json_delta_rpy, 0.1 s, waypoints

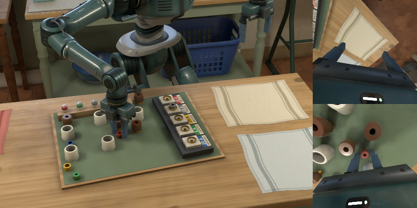R 412 -468 850, 0 0 -100, 94 34 0, 32. L 475 75 1072, 0 0 -100, 0 100 0, 110. Base. Camera 1544 -1116 1849, -67 48 -56, 59 81 -2

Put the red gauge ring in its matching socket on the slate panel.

{"right": {"position": {"x": 0.0, "y": 0.1, "z": 0.5}, "rotation": {"roll": -0.3, "pitch": -0.2, "yaw": 0.0}, "grip": 0.11}, "left": {"position": {"x": 0.0, "y": 0.1, "z": 0.0}}, "base": {"forward": 0.8, "left": 0.2, "turn_left": 0.0}}
